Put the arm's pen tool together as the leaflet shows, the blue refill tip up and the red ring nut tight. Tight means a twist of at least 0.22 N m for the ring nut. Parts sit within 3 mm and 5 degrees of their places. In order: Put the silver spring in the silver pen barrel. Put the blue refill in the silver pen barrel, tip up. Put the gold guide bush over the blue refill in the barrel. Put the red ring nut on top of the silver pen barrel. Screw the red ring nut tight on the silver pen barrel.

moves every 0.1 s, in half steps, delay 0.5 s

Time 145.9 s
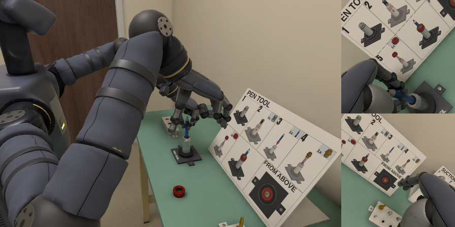C526 R517562362500600500595500531096t515488623i523606624m506606625r490540566l478539560e468563297 L518609446500600499400500500004t515465624i524449626m506445625r490458556l478459551e449549513

hold
R497514509500490500500t500504501i500493501m500496500 L498498500t501491497i498505498m500505498
R495532519500480500500t500512501i500485501m500488500 Lt500497499i499502499m500502499
R493556531500474500500i501486501m500488500 L500496500t500501500i500499500m500499500
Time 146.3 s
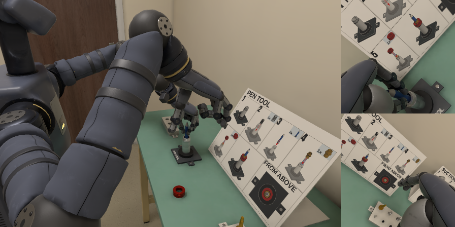C526 R517562362500600500595500531096t515488623i523606624m506606625r490540566l478539560e468563297 L518614446500600500400500500003t515465624i524449626m506445625r490458556l478459551e449551513

R490576544500470500500t500513500i501489500m500488500 L500494500t500502500i500498500m500498500
R488590552500468500500t500511500i500496500m500489500 L500482500t500503500i500497500m500497500
R486594555502466500500t500506500i500496500m500495500 L500466502t500504500i500495500m500496500
R486596555502464500500t500504500i500497500m500496500 L499444506t500510500i500485500m500488500r500502504l500500503e486466504
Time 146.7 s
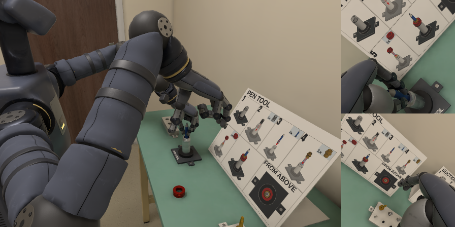C526 R517565364500600500593500538091t515493624i523597626m506601625r490540566l478539560e468564296 L518614446500600500400500500004t515466625i524448626m506444625r490457556l478459551e449551513

R486596555502464500500t500507500i500497500r500500499l500500499 L494432517t501514500i500483500m500484500r500501503l500501503
R486596555500462500500t500501500i500499500m500498500 L485452549t501510500i499485500r500502507l501502506
R486596555500462500500 L476486580r500501504
R489594548502464500500t500498500 L473510601l500500503e440512572
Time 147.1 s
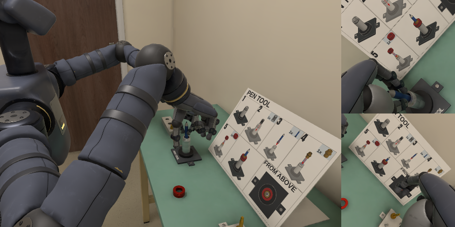C526 R514583375500600500581500559065t515507624i524587626m506587625r490540566l478539560e465569294 L518610446500600499400500500011t514469625i524445626m506441625r490457556l478459551e449550514

R491592538502466500500 L471522605r500500502l500500502e434516571
R495588523500468500500 L471524601e433522565
R496582515500470500500 L472526597r500500502e432526559
R497564509502472500500 L475536589r500500502l501500501e437528550
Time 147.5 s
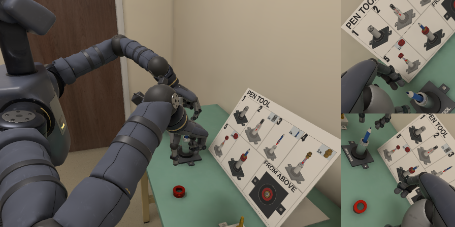C526 R511605386500600499561501579060t515510624i524585626m506585625r490540566l478539559e467575296 L515600456500600500400500500040t515481625i524426626m506425625r490460562l479461557e441545521

R499544504502476500500 L477550578e445532541
R500522500 L482562557e464534528
R500506500500496498500 L489566538e478530517
R500500498 L495558519
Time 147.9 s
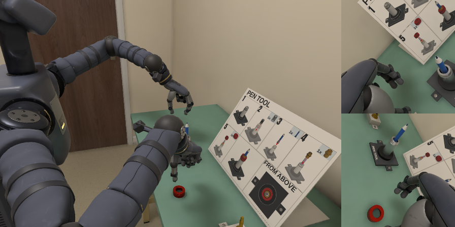C526 R510624392499600499540501592061t515509624i524585626m506585625r490540566l478539559e469581298 L509605478500600499400500500041t515482625i523426626m506425625r490460564l478461559e427550535

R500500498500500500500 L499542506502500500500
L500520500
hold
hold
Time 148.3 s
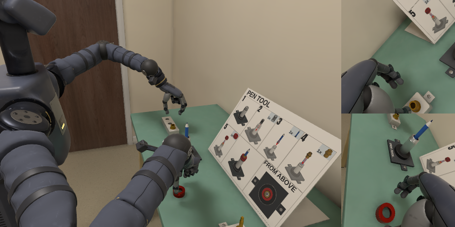C526 R510630393500600500530500596061t515509624i524585626m506585625r490540566l478539559e469583299 L505618491500600499400500500041t515482625i523426626m506425625r490460566l479461559e418557542

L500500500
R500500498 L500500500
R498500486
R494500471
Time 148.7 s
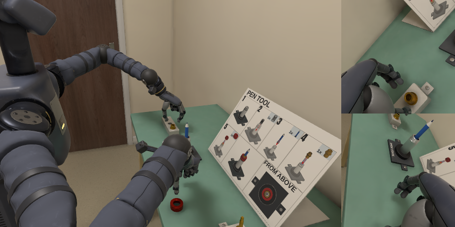C526 R510630393500600500530500596061t515509624i524585626m506585625r490540566l478539559e469583298 L505624492500600500400500500041t515482625i523426626m506425625r490460566l479461559e418559542

R491498451
R489498437
R489500443
R492500461
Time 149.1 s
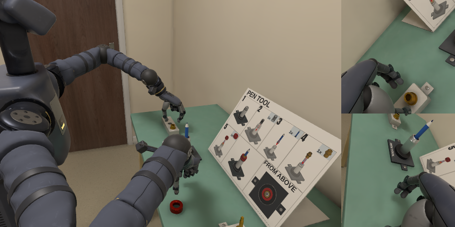C526 R510630392500600500530500596061t515509624i524585626m506585625r490540566l478539559e468583298 L505624492500600500400500500041t515482625i523426626m506425625r490460566l479461559e418559542

R495500481
hold
hold
hold
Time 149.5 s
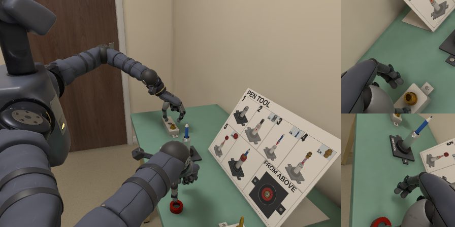C526 R507630380500600500530500595061t515509624i524585626m506585625r490540566l478539559e459578290 L505624492500600500400500500041t515482625i523426626m506425625r490460566l479461559e418559542

R500508498t500505500i500496500m500495500 L500508500t500494500i500506500m500505500
R500518498 L500516500
R502530498t500505500i500496500m500495500 L500526500t500494500i500507500m500505500
R502534498t500504500i500495500m500495500 L500532498t500495500i500507500m500505500
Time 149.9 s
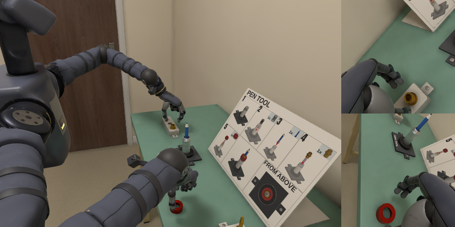C526 R507630378500600500530500596061t515509624i524585626m506585625r490540566l478539559e457577289 L505624492500600500400500500041t515482625i523426626m506425625r490460566l479461559e418559542

R500530498t500504500i500495500m500495500 L500528500t500495500i500507500m500505500
R498522500t500504500i500495500m500495500 L500520500t500495500i500507500m500505500
R498512500t500504500i500494500m500495500 L500510500t499495500i500507500m500505500
Rt500504500i500494500m500495500 Lt499495500i500507500m500505500
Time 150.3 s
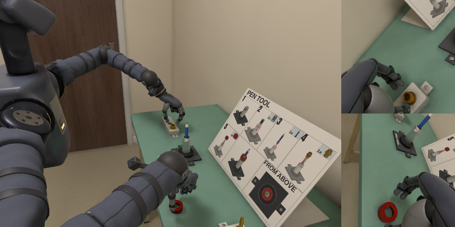C526 R507633377500600500530500596052t515514624i524581626m506580625r490540566l478539559e457577289 L505627492500600500400500500030t515476625i523432626m506430625r490460566l479461559e419561542

Rt500504500i500494500m500495500 Lt500499500i500502499m500505500
Rt500504500i500494500m500495500 Lm500506500
Rt500499500i500499500m500495500 Lm500506500
Rt500504499i500498499m500499499 Lt501492498i499506499m500501499
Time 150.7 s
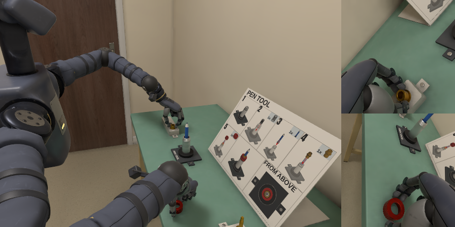C526 R507638377500600500530500596041t515518624i524574626m506574625r490540566l478539559e457578289 L505631492500600500400500500018t515471625i524440626m506436626r490460566l479461559e420563542

R500498500t500510498i499496498m500498498r500501498l501501498 L498500500t501487497i499508499m500502498r500500498l500500498
R500488500500496500500t501514497i499494498m500497498r500500497 L498488500t501484496i499509498m499504497r500500497
R500474502500492500500t501512498i499494499m500495499r500500497l501501497 L500468500t501489497i499507498m500504498l500500497
R500458500500486500500m500495499r500500497 L500446500i498508497r500500497
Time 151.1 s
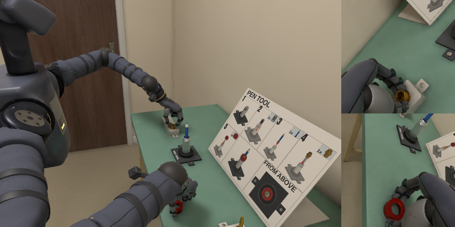C526 R507638377500600500530500596035t515519625i524570626m506569626r490540566l478539559e457578289 L505631492500600500400500500015t515471625i524441626m506441626r490460566l479461559e420563542

R500442500500478500500r500500497l500500498 L502430498m500504498r500500497l501499498e494466499
R500426500500472500500r500500497l500500498 L504414483t502488497r500500497l501499498e503456491
R502412502500468500500 L509406466t502487497m499505498r500500497l500499498e514452484
R513408506500464502500r500501497l500501498 L516414445t502486496i498508497l500500498e530454473
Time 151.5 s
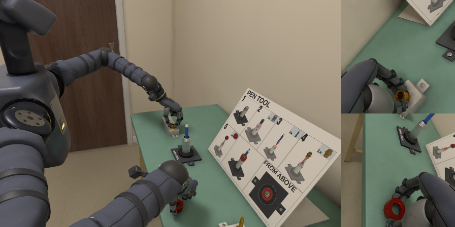C526 R507636377500600500527500596033t515521624i524570625m506570625r490540563l479540557e457578289 L505628492500600500400500500013t514469625i525442627m506440626r490460563l479461557e419562542

R526412512500464502500e556500538 L522426428r500499497l500500498e545458463
R544426522500464500500e573500554 L526440417l500499498e554458454
R561438531500462500500r500501498l500501498 L525450411i499509497
R572454538498462500500 L527458409r499499499l500499499
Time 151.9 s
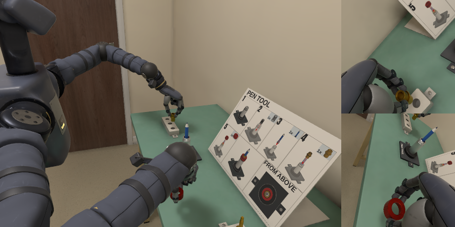C526 R507620377500600500507500600033t515521624i524570625m506570625r490540560l479540554e460577291 L506611488500600500400500500013t514469625i524442626m506440625r491460560l479460554e420554541

R577466539498466500500 L527468409
R574474537500468500500r499501499 L525480409e553478435
R566478533500468500500 L522490416r500498499l500500499e547484438
R546484523500472498500 L517496437e535492452
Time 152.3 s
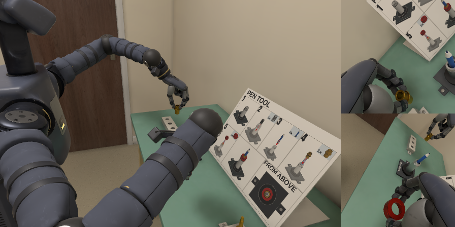C526 R516604382500600501479499598033t515521624i524570625m506570625r490541557l478541552e474578302 L511597471500600500400500500013t514469625i524442626m506440625r491459557l479459552e431545531

R529490516500478498500 L510500460e522498470
R513494508498488498500 L503502481e510500486
Le502500498
R500500500
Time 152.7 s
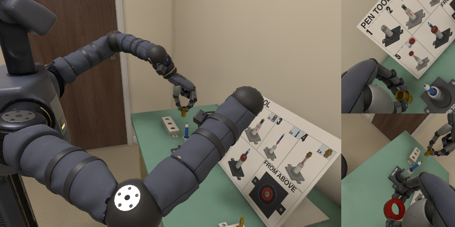C526 R532597389499600500455499589033t515521624i524570625m506570625r490542556l478542551e490576323 L516592452500600500400500500012t514469625i525442626m506440625r490458556l478458551e443540517

hold
hold
L500502500495500497500
L498508500493500495500
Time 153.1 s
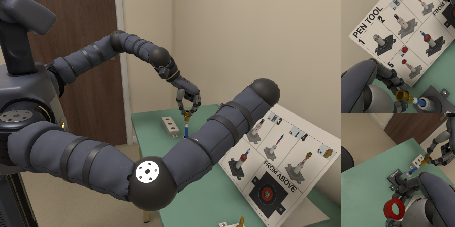C526 R536596392499600500446500584033t515521624i524570625m506570625r490542556l478542551e494574330 L518593446500600500400500500012t514469625i525442626m506440625r490457556l478458551e446540512

L498518500
L498526500498500498500
L500536500
L500542500
L498548500
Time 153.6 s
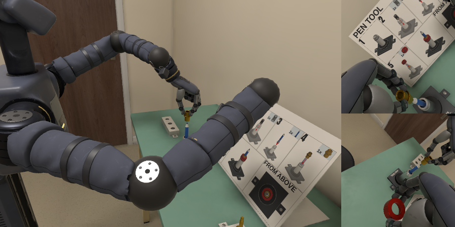C526 R536596391500600500446500584033t515521624i524570625m506570625r490542556l478542551e494574330 L518593446501600498400501500012t514469625i525442626m506440625r490457556l478458551e445541514

L498548500e506518501
L500540500e506514499
L500532500e504512499
L500528500
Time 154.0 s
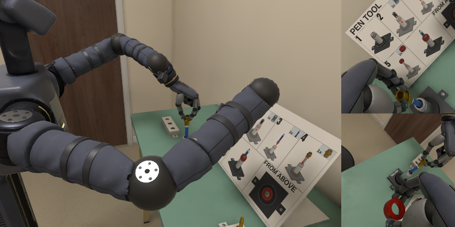C526 R536596391500600500446500584033t515521624i524570625m506570625r490542556l478542551e494574330 L518601446502600497400502500012t514469625i525442626m506440625r490457556l478458551e446545515

L498524500
L498520500t503487496i497510496
L500518500
L500512500
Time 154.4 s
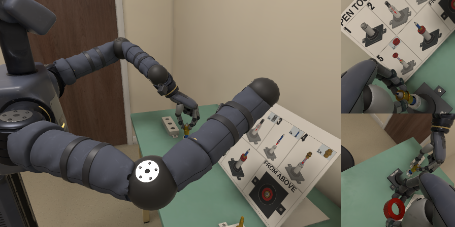C526 R536596391500600500446500584033t515521624i524570625m506570625r490542556l478542551e494574330 L518610446502600497400502500012t514469625i525442626m506440625r490457556l478458551e448549515

L500506500
hold
L498500500
hold
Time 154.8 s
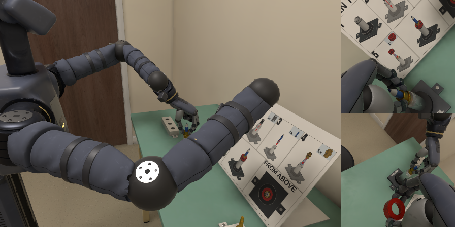C526 R536596392500600500446500584033t515521624i524570625m506570625r490542556l478542551e494574330 L518615446503600497400503500013t514469625i524442626m506441625r490457556l478458551e448551515

hold
hold
hold
hold
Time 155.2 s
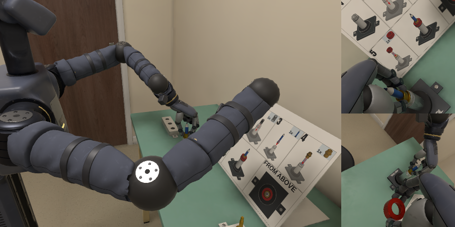C526 R536596392500600500446500584033t515521624i524570625m506570625r490542556l478542551e494574330 L518616446503600497400503500013t515469625i524442626m506441625r490457556l478458551e448552515

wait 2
R497498507502492500500 L498498500t501493499i499505499m500502499
R496498513502484500500 Lt499500500i500501500m500501500
R494500515500480500500 L498496502t500501500i500499500m500499500
R494500515498480500500 L498494502t500503500i500497500m500497500
R494500515498476500500 L498482500t500503499i500496499m500496499
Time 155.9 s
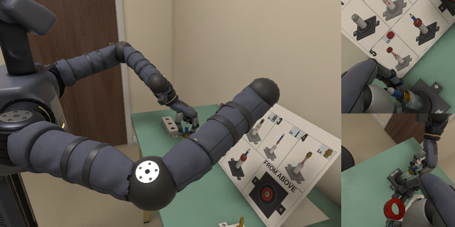C526 R536596391500600500446500584033t515521624i524570625m506570625r490542556l478542551e494574330 L518616446503600497400503500013t515469625i524442626m506441625r490457556l478458551e448552515

R494498515500474500500e508484525 L500466500t500507500i500489500m500492500r500501502l500501501
R494500515500474500500e507476521 L500442500t501514499i499484499m500485500r500504504l501503503
R494500517500474500500e508476523 L497426505t501512500i499485500m500485501r500501505l501502505
R493500521500472500500e508476529 L485422524500498502500m500490500r500501503e488476504
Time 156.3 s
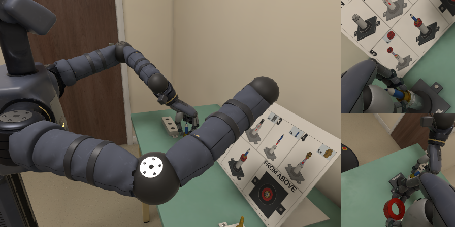C526 R535596395500600500434500575033t515521624i524570625m506570625r490542556l478542551e495574335 L518615446502600497400502500018t514472625i525439626m506438625r490457556l478458551e448552515

R490498530500470500500e507474533 L473432547500494502500r500499504l500500502e458464533
R483498551500470500500e509478547 L458456571500492500500r500500504l500500502e441470549
R475498575500472500500e509476561 L448476587500490500500e431488563
R468498594500472500500e507476574 L445490595500490502500l500500502e427502566
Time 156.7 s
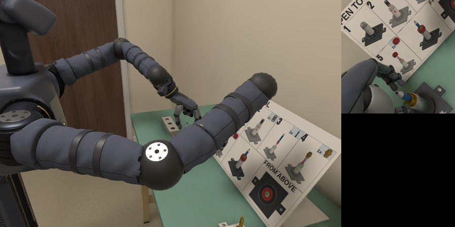C526 R534596398500600500420500560033t515521624i524570625m506570625r490542556l478542551e497570340 L517601447503600497400503500047t515484624i524423626m506423626r490459560l479461555e446546515

R467500604500472498500e505484588 L445492595500490502500r500500502e424506562
R467502604500474498500e500492597 L447490593502488502500r500501501l501500502e421506556
R466502600500476500500e492492596 L447490591502488502500r500501501
R468506594500476500500e486484599 L445490591502488502500
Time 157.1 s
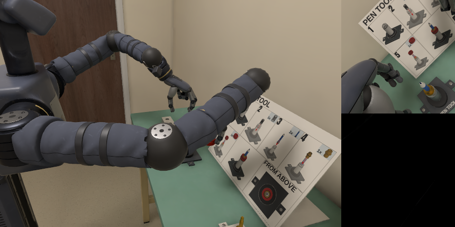C526 R530596408499600500410499543033t515521624i524570625m506570625r490542556l478542551e499565351 L509593460502600497400502494050t515486624i524421626m506421625r490459564l478461557e435541526

R471508587502476500500e480486594 L445492591503488504500
R478506566502480500500e482492580 L445492593503488504500
R486504543500484500500e481496560 L447492591500488502500
R493502519500490500500 L450490584500490502500
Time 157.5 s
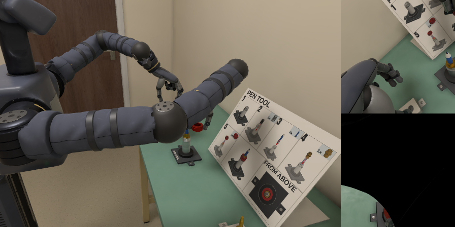C526 R522597433500600500402500522033t515521624i524570625m506570625r490542556l478542551e499562371 L496591483502600498401502484050t515486624i524421626m506421625r490460566l479461559e417543539

L455490576502490502500
L466492558502490502500
R502500498t502511498r500501500 L479496537502492502500
L490498518
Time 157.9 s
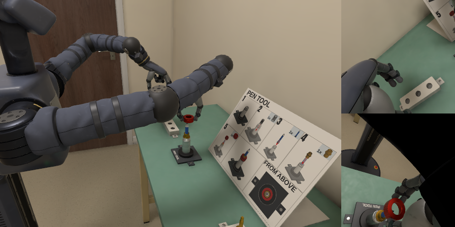C526 R518598446499600500400499508033t515521624i524570625m506570625r490542556l478542551e495560389 L484589504501600499403501476050t515486624i524421626m506421625r490460566l479461559e398548547

hold
hold
hold
hold
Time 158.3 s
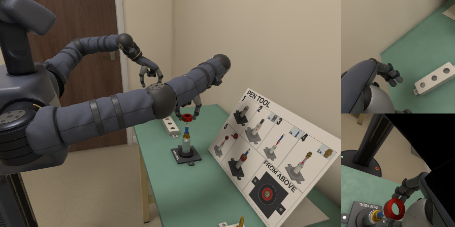C526 R518598446500600500400500507033t516521624i524570625m506569625r490543556l478542551e494560390 L478588515500600500405500470050t515486624i524421626m506421625r490460566l479461559e386553549

hold
hold
L502500498
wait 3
R500506500
R498516500
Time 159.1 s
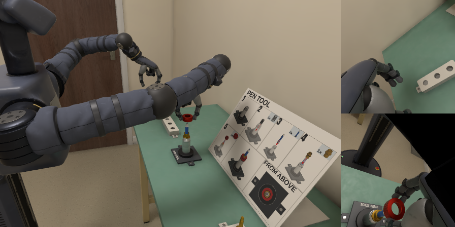C526 R518598446500600500400500507033t516521624i524570625m506569625r490543556l478542551e494560390 L478588515500600500405500470050t515486624i524421626m506421625r490460566l479461559e386553549

R498530500
R500542500 L500500500
R500552500
R500552500
R500546498t500511498m500495498
